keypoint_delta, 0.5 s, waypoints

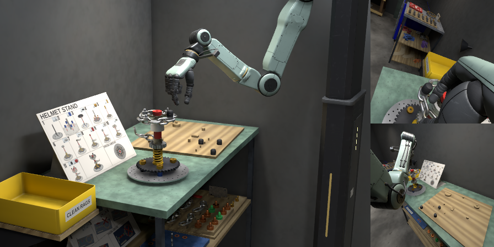R -15 471 1987, 2 99 -12, -73 -7 -68, 17, tips 19 31 149, 20 82 150, 8 53 90, -13 49 79. Camera 763, 0 27 96, 100 0 0

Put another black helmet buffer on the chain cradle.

R582632621509499498513499494t500500500i500500500m500500500r500500500
